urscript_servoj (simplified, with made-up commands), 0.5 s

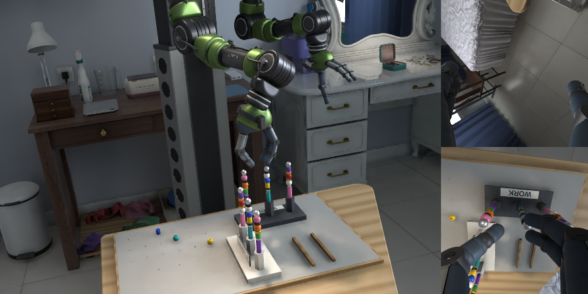R joints -1 26 61 -35 -97 -81, 595 -264 194, -5 8 -100, 19 98 7, 24, tips 0 -21 146, 12 20 146, -12 20 146. L joints 0 -18 119 -2 -100 -3, 438 224 246, 65 0 -76, -75 6 -65, 126, tips 0 75 145, 12 -74 147, -12 -74 147. Torso joints 820. Base. Camera 1452 -957 670, -77 52 -37, 59 81 -9
right: servoj([-0.0135, 0.4522, 1.0580, -0.6041, -1.6855, -1.4087])
right: rq_move(206)
right: set_thumb([0.000, -0.021, 0.146])
right: set_index([0.012, 0.020, 0.146])
right: set_middle([-0.012, 0.020, 0.146])
left: servoj([0.0015, -0.3163, 2.0787, -0.0333, -1.7432, -0.0524])
left: rq_move(0)
left: set_thumb([0.000, 0.075, 0.145])
left: set_index([0.012, -0.074, 0.147])
left: set_middle([-0.012, -0.074, 0.147])
set_torso([0.820])
set_base([0.000, 0.000, 0.0000])

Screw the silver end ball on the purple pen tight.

right: servoj([0.0607, 0.3360, 1.2641, -0.4855, -1.3515, -2.1226])
right: set_thumb([0.000, -0.022, 0.146])
set_base([0.000, 0.000, -0.0001])
